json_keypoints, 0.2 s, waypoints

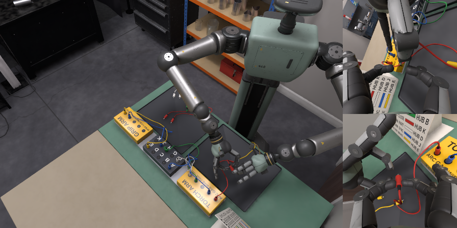R 615 -97 138, 47 60 -65, 50 -78 -37, 8, tips 0 -16 129, 23 77 145, 0 10 131, -23 78 145. L 622 -72 137, 38 -78 -50, -70 11 -71, 23, tips 0 21 129, 23 -99 133, 0 -20 130, -23 -103 129. Base. Camera 1177 -205 1271, -56 -18 -81, -29 96 -1
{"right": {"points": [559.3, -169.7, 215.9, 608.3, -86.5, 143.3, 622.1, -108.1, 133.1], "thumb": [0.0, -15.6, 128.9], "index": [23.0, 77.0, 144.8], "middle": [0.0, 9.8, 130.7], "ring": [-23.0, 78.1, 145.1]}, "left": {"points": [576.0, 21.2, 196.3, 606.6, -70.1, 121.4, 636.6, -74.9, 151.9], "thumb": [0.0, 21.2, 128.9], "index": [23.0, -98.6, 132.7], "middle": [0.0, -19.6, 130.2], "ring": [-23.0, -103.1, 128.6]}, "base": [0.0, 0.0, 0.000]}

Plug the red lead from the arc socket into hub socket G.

{"right": {"points": [552.7, -181.9, 226.2, 603.5, -101.9, 151.9, 613.5, -117.6, 144.5], "thumb": [0.0, 1.4, 116.9], "index": [23.0, 77.1, 144.7], "middle": [0.0, -18.2, 108.3], "ring": [-23.0, 77.7, 145.3]}, "left": {"points": [570.5, 40.4, 206.2, 600.8, -50.9, 131.3, 631.0, -55.8, 162.1], "thumb": [0.0, 21.3, 129.2], "index": [23.0, -100.6, 130.7], "middle": [0.0, -20.0, 129.9], "ring": [-23.0, -101.9, 129.1]}, "base": [-0.2, -0.1, 0.000]}
